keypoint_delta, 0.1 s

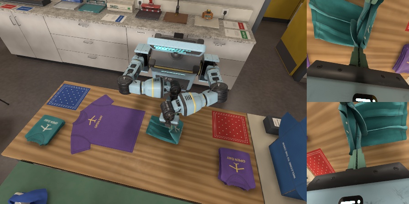R 187 916 731, 13 97 -18, -93 18 31, 2. L 145 915 614, 20 97 10, 93 -16 -32, 2. Base. Camera 1865, 3 74 67, 100 -4 0

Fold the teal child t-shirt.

R501500500496501501504499498 L501500500496501501504499498 B498473500
